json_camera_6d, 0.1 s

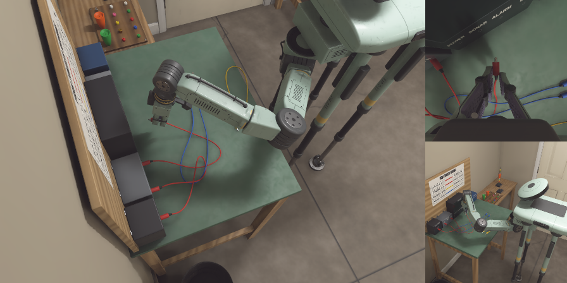R -173 -75 1154, -23 40 89, 13 -89 44, 13. Base. Camera 1105, 6 -44 -90
{"arm": {"position": [-0.173, -0.075, 1.154], "rotation": [-0.966, -0.210, -0.151, 0.125, -0.890, 0.437], "gripper": 0.013}, "base": [0.000, 0.000, 0.000]}

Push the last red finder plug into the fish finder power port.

{"arm": {"position": [-0.185, -0.049, 1.146], "rotation": [-0.972, -0.075, -0.223, -0.032, -0.898, 0.438], "gripper": 0.000}, "base": [0.000, 0.000, 0.000]}
